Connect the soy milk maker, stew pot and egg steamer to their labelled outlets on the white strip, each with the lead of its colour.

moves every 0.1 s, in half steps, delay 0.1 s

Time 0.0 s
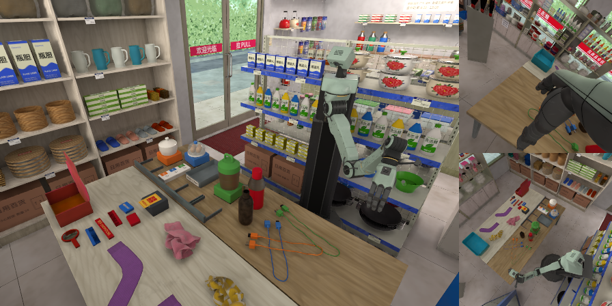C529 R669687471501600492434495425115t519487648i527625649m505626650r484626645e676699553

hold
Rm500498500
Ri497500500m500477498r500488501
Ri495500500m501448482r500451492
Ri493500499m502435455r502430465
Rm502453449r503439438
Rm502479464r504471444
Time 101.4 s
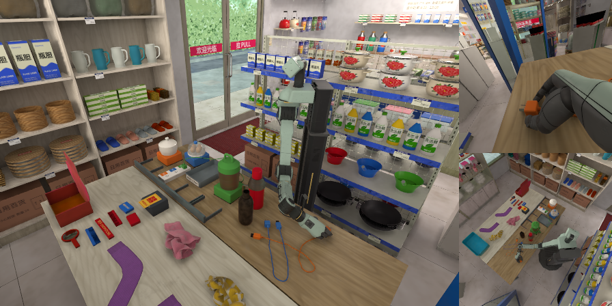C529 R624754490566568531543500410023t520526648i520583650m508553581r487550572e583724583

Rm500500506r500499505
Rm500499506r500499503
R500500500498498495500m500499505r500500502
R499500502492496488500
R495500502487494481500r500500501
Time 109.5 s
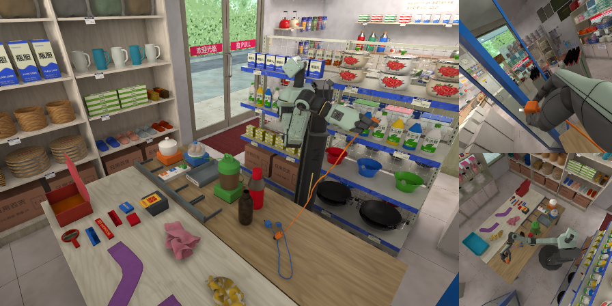C529 R634592476592536515516500401015t520532649i521578650m508554575r487552567e581646549

hold
R500500500
hold
hold
hold
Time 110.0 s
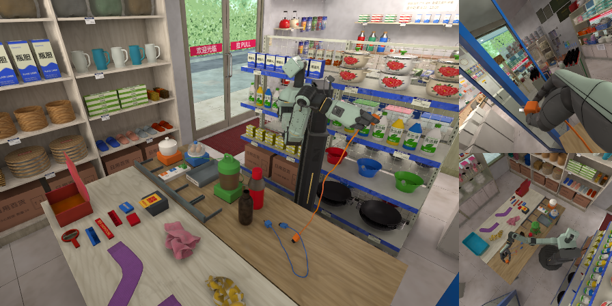C529 R634590476592536514515500401015t520532649i521578650m508554575r487552567e581642549

hold
hold
hold
hold
hold
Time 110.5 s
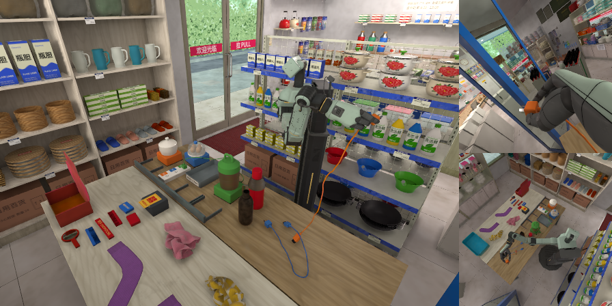C529 R634590476592536514515500401015t520532649i521578650m508554575r487552567e581642549

hold
hold
R496478505500502500500
R489458510500504500500
R481452518500508500500
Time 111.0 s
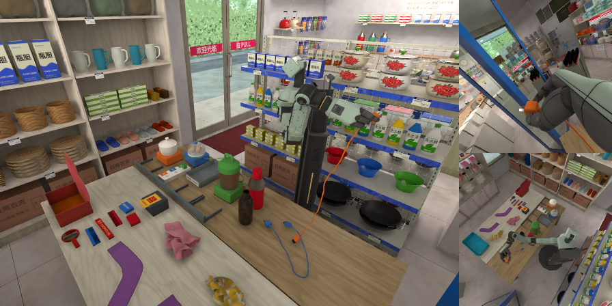C529 R633587476592536513514500401015t520532649i521578650m508554575r487552567e581641549

R475454521499512497500
R472458522499514497500
R469462523498514499500
R468464527498514499500
R467466529499512497500
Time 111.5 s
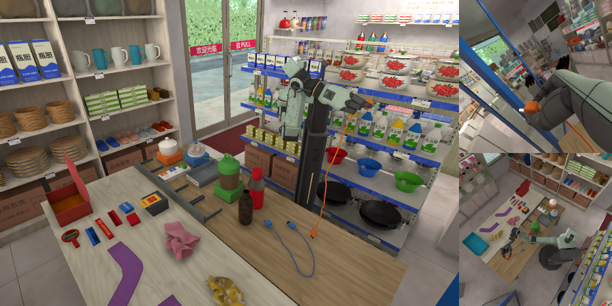C529 R626575482594535501502499400015t520532649i521578650m508554575r487552567e577637550

R471470524499508497500
R477474516500506500500
R488484508
hold
hold
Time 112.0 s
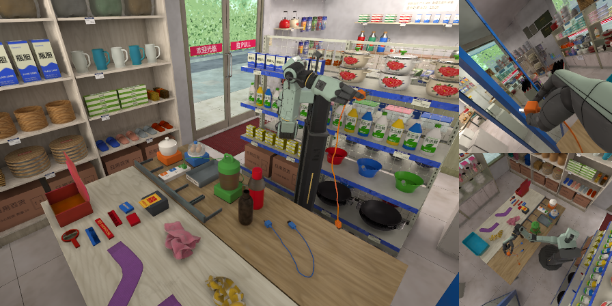C529 R620569486594534495495499400015t520532649i521578650m508554575r487552567e573634551

hold
Rt503527492
hold
hold
hold
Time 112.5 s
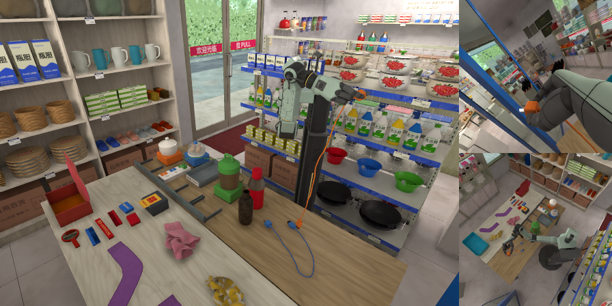C529 R620569486594534495496498400015t519532649i521578650m508554575r487552567e573634551

hold
hold
hold
hold
hold
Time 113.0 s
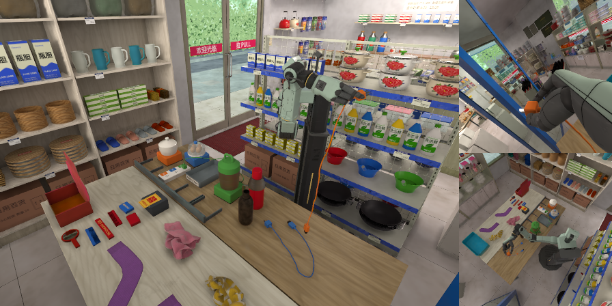C529 R620569486594534495496498400015t519532649i521578650m508554575r487552567e573634551

hold
hold
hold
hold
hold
